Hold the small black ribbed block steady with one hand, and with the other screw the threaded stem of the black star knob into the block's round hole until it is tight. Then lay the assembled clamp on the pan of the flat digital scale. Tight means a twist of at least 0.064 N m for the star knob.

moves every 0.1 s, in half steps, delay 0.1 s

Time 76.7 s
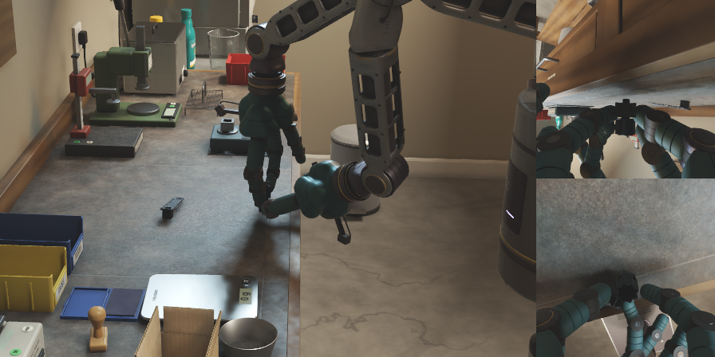C523 R503711728500600500513500599043t500463732i537663707m500535735r463664707e583565676 L510719719440550562428498431020t500525731i537377733m500477735r463377732e556568638

R506490502500400500500e490474529 Lt500493497i500499499m500513495r500499500
R506492502500394500500e488474533 Lt500491497m500516494
R504494504500394498500t500499500r500503497e485474539 Lt500494498i500500499m500512496r500501501
R502494504500394498500 Lt500495498m500510496r500501501
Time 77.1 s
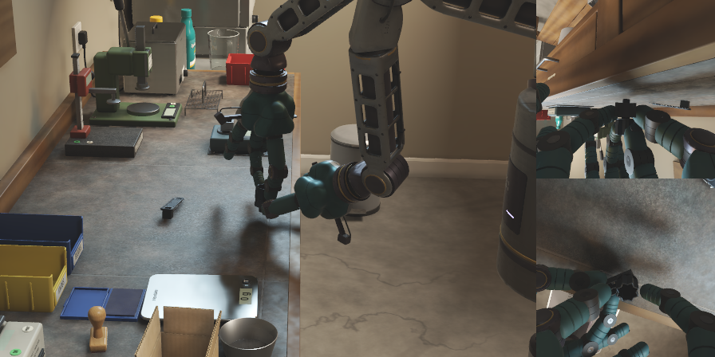C523 R503710729500600500449500586043t500463732i537664706m500535735r463661710e582557682 L510719719440550562428498431020t500525731i537376732m500477734r463376732e556568638

R500494506500392500500e485476543
R500494504500390500500 Li500499500
R502496504502390500500 Lt500494498
R500496502502390500500e484478549 Lt500493498m500511496
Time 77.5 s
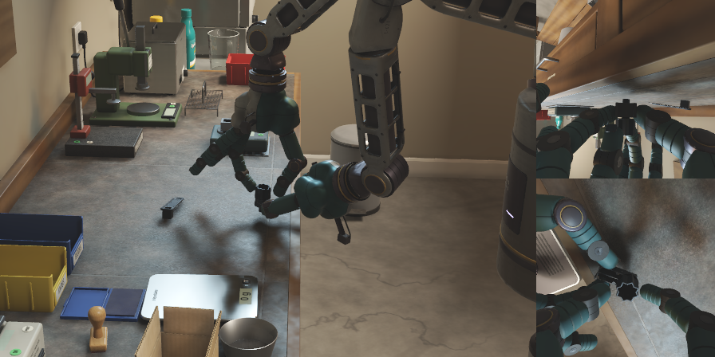C523 R503710729500600500403500523044t500462732i537664706m500535735r463661710e580549692 L510719719440550562428498431020t500526731i537376732m500477734r463376733e556568638

R500496504500388500500 Lr500500499
R498496502500386500500e484484555
R498500504500386500500
R500502500502392500500
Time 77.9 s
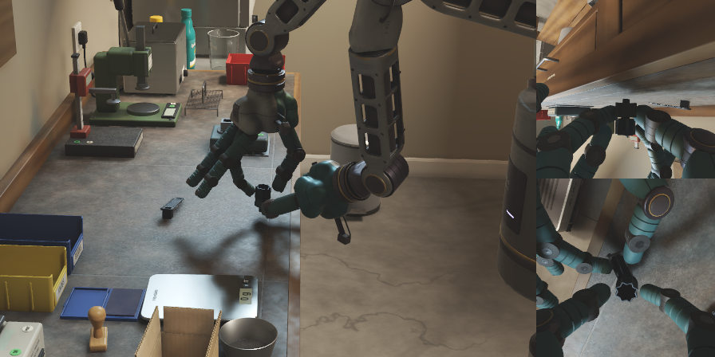C523 R503711730500600500424500435044t500462732i537664706m500535735r463661710e578544704 L510719719440550562428498431020t500526731i537376732m500477734r463377732e556568638

R500502500502404500500e485494547
R500500498500426500500
R502500500500462502500
hold
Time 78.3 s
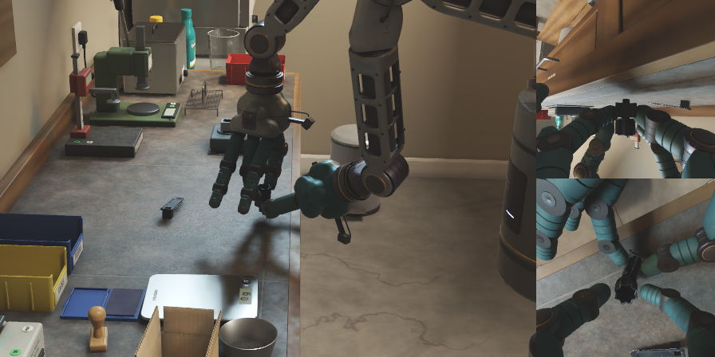C523 R502711730500600500459500409044t500462732i537664706m500535735r463661710e576541712 L510719719440550562428498431020t500526731i537376732m500477734r463376732e556568638

R504496502
hold
hold
R502498500
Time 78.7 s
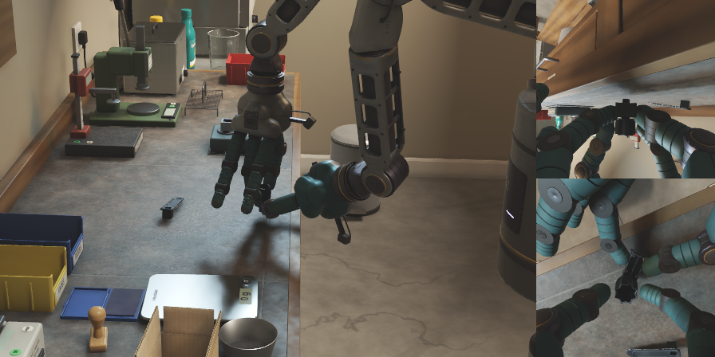C523 R502711730500600500458500409044t500462732i537664706m500535735r463661710e576541713 L510719719440550562428498431020t500526731i537376732m500477734r463376732e556568638

Rt500504500m500495500r500503497
Rt500510500m500490500
Rt500504500m500498500
Rt500505499i500497503m500493498r500502498
Rt500509497i500492507m500486495r500498502
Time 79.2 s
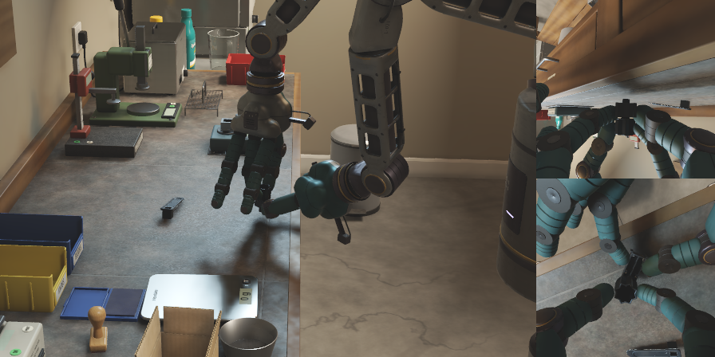C523 R502711730500600500458500409032t500468732i537664707m500529734r463659711e576541712 L510719719440550562428498431020t500526731i537376732m500477734r463376732e556568638

Rt500514496i500490508m500479493r500493505
Rt500511497i500490508m500484495r500490508
Ri500490508r500490507
Ri500490507m500484495r500495504
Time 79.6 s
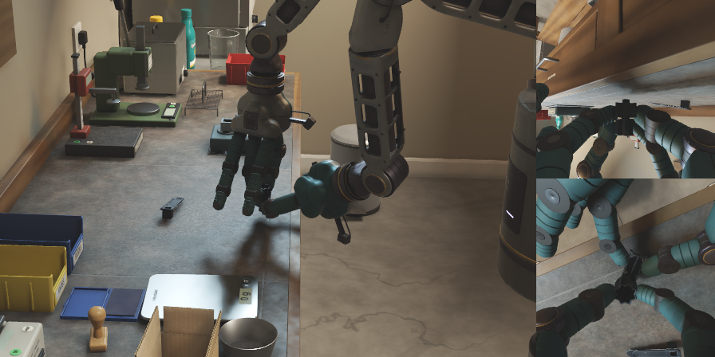C523 R502712730500600500458500409026t500471731i537652716m500526734r463647721e576541712 L510719719440550562428498431020t500526731i537376732m500477734r463376732e556568638

Ri500489507m500483494r500496503
R502498500500512500500i500489507r500494504e495514488
R502498502500540500500t500510497i500489506m500482494r500497502
R504498500500568500500t500511496i500489506
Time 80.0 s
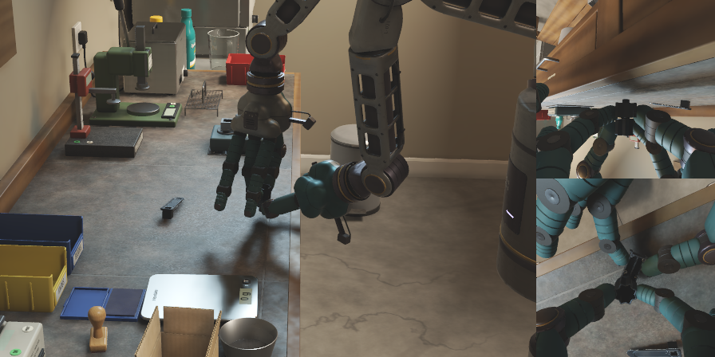C523 R502712730500600500452500412026t500471731i537640724m500526734r463640725e576542710 L510719719440550562428498431020t500526731i537376732m500477734r463376732e556568638

R506496500500592500500i500489506e502530450
R506496500500604500500i500490505
R506498500500608500500e504538440
R506498500500608498500
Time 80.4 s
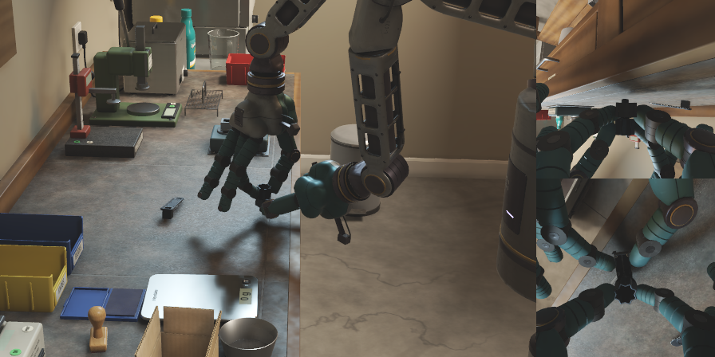C523 R503712730499600500405500470026t500471731i537626731m500525734r463639726e578546700 L510719719440550562427498431020t500526731i537376732m500478734r463376732e556568638

R506498498498608498500e502544446
R506500498498602500500 Lr500499500
R506500498500590500500 Lt500490496m500513495
R506498498500568500500 Lt500488496m500517494
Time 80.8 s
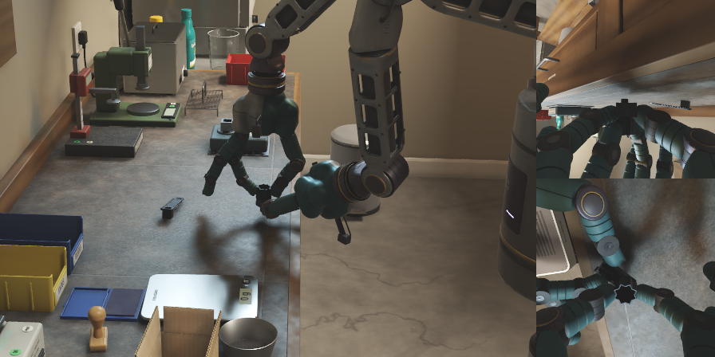C523 R503712730500600500406500535026t500471731i537625732m500526734r463639726e580552690 L510719719440550562427498431020t500526731i537376732m500478734r463376732e556568637

R504496498500536500500e499524482 Lt500486495m500519493
R504498500 Lt500484494m500522491
Lt500483493m500525490
hold
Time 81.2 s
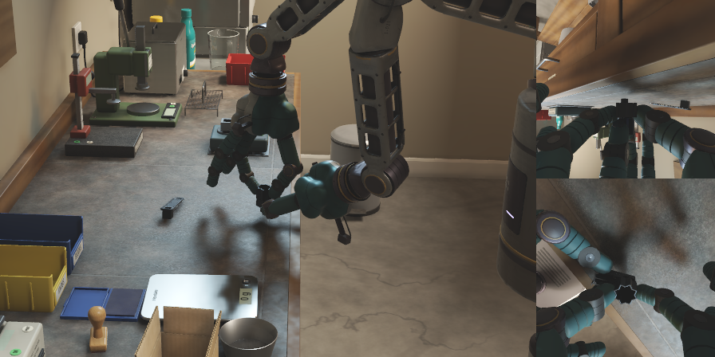C523 R503712729499600500418499557026t500471731i537625732m500525734r463639726e581554687 L510719719440550562427498431019t500526731i537376732m500478734r463375732e556568637

Rt500512496m500480493 Lm500524490
R504496498500508498500t500515495m500476491
R504498498500522498500t500516494m500475490
R504498498498532500500i500499500
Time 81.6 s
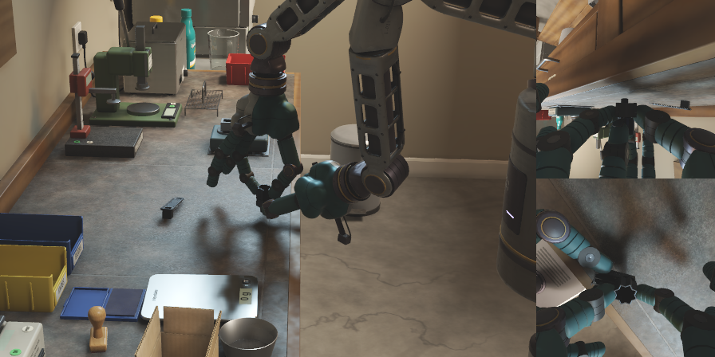C523 R503712729500600501420500560025t500472731i537625732m500525734r463639726e581555686 L510719719440550562427498431019t500525731i537376732m500478734r463375732e556568637

R504498500498538500500m500474490
R504496500498542500500
R504498498500544500500e497528482
R504498498500544500500
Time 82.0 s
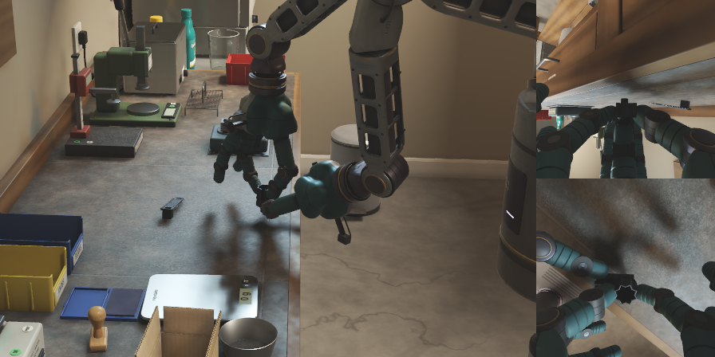C523 R503712729500600500443500582025t500472731i537624732m500525734r463639726e581557683 L510719719440550562427498431019t500526731i537376732m500478733r463375732e556568637

R502498496500542500500
R502498496498538500500
R502498498498534500500
R500496498498524500500 Lt500479491m500520493
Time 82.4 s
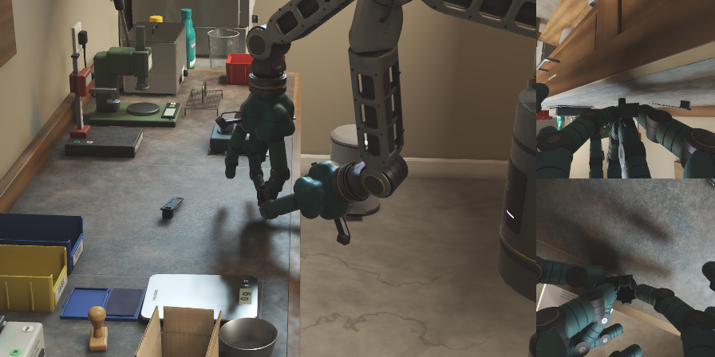C523 R504712729500600500463500593026t500472731i537624732m500526734r463639726e582560681 L510719718440550563427498432020t500529732i537376732m500481731r463375732e556568637

hold
hold
hold
Rt500509497m500483494r500502499 Lt500477491m500519495
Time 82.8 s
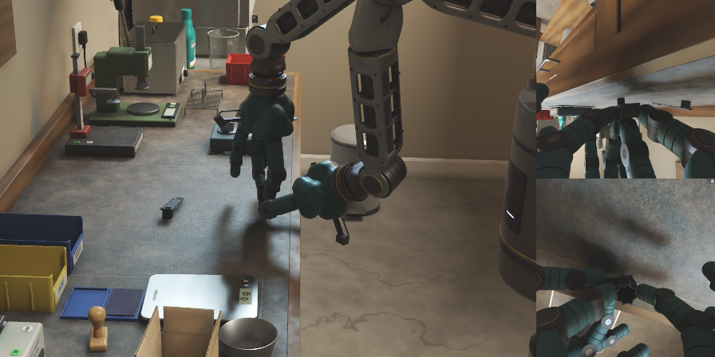C523 R503712729500600500469500595026t500472731i537624732m500527734r463639726e582560681 L510719718441550563426498432021t500530732i537376732m500481731r463375732e556567637

Rt500502499m500497499r500501500
Rt500499500m500501500
R504498500t500499500r500499501 Lm500522492
Rt500498500m500500499
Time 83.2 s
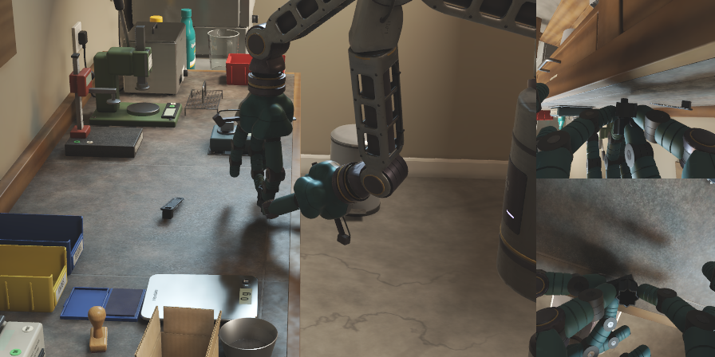C523 R503712729500600500470500596033t500470731i537624732m500531735r463636728e582560681 L510719719440550563427498432019t500524731i537376732m500477734r463375732e556568637

R506500502500502500500t500497500 Lt500484493
Rt500492500i500513494m500505499r500510493
Rt500489500i500522488m500508500r500517488 Lt500487494m500522491r500501501
Rt500487501i500522487r500518487 Lt500490496i500501501m500517493r500502501
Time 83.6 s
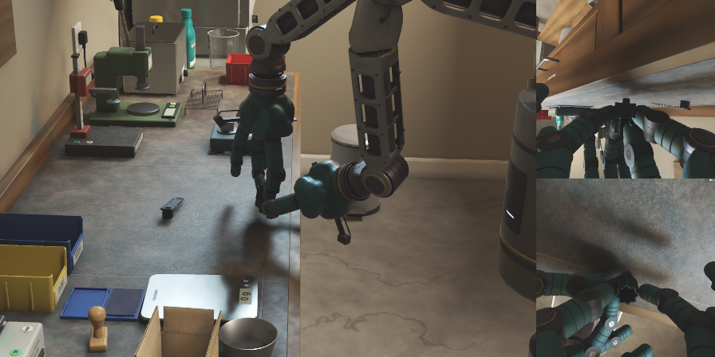C523 R503712729500600500471500596041t500466731i537635727m500535734r463646722e582560680 L510719719440550562428498431019t500524730i537376732m500477735r463375732e556568637

Rt500488501i500521486m500503500r500516487 Lt500489496m500520492r500501501
Rt500489501i500516489 Lt500486495m500524491
Rt500489502i500512491m500499500r500507494 Lt500484494m500526489
R504498496500512500500i500509493r500504496e496518494 Li500499500
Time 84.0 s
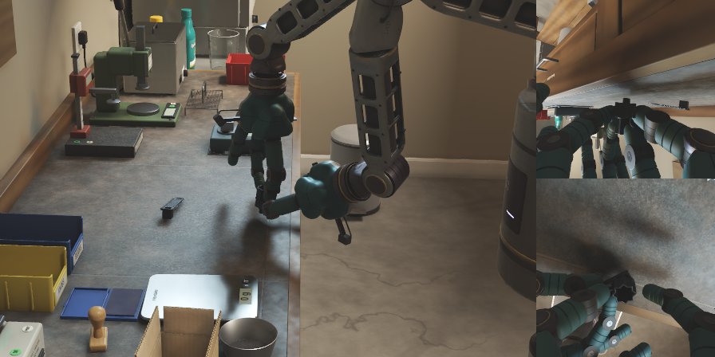C523 R503712729500600500472499596049t500460730i537659711m500538734r463663708e582560681 L510719718439550562428498431019t500524730i537377733m500477735r463376733e556568637

R504498496500542500500i500506495 Lm500527489r500500499
R504498494498570500500t500490502e499534480
R500498494498584500500t500490503r500506495
R498498494498574500500i500501499r500506494 Lm500525490r500499500
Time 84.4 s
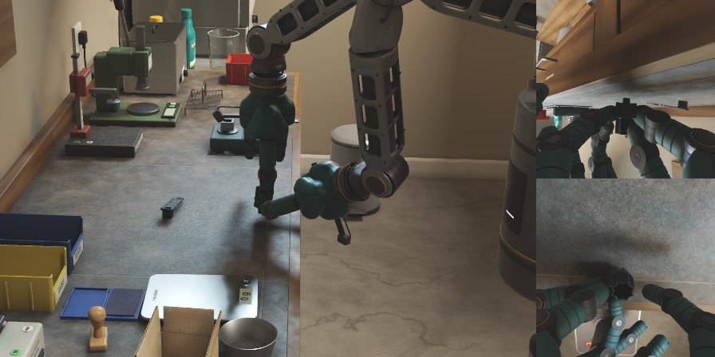C523 R504712729501600500513500599050t500459731i537663707m500538734r463659712e583564677 L509719718439550562428498430019t500526731i537375733m500479734r463377732e556568637

R496500496500542502500r500506494 Lm500523490
Rr500504496 Lt500483494m500521491
Rt500499501r500504496 Lt500485495i500501500m500520492r500501500
Rt500506499r500504496 Lt500491497i500502500m500513495r500502501
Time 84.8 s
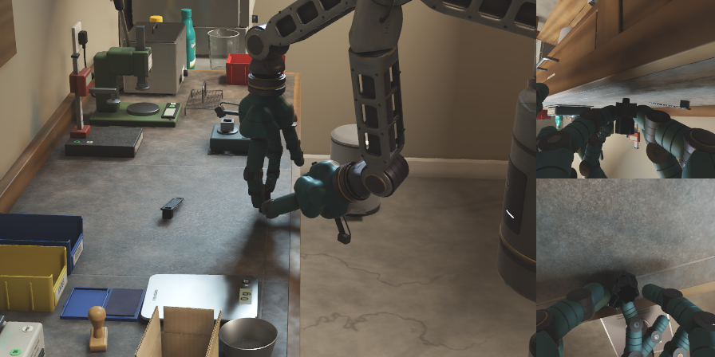C523 R503712728500600500531500595058t500452733i537664707m500538734r463659711e583566676 L510719719440550562428498431019t500525731i537376733m500478735r463376732e556568638

Rt500505498m500499500r500505496 Lt500494498m500508497
R502498502500488500500t500509498m500493500
R502500504500472500500t500513499m500488500e491506507 Li500499500r500499500
R504502504500462500500m500488500 Lm500511496
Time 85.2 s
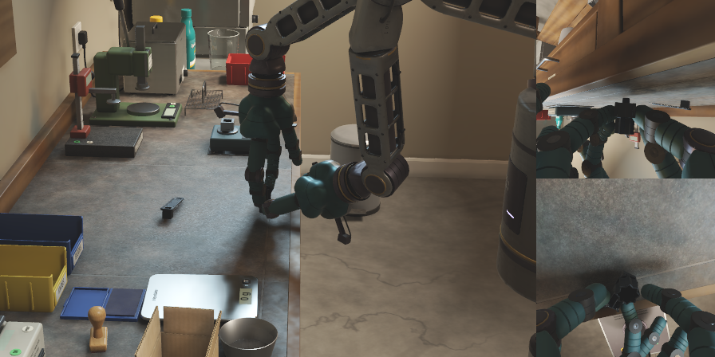C523 R502712729500600500520500598042t500460732i537664707m500531735r463661710e583565676 L510719719440550562428498431020t500523730i537377733m500475735r463376733e556568638

R506504506500462500500t500512500m500501500 Lt500494498i500499499m500516494r500499499
R508504505500474498500t500512500 Lt500494498m500521492
Rt500502499i500499502m500493498r500502498 Lt500491497m500524491
Rt500503498i500492507m500483496r500498502 Lt500489496i500499500m500526490
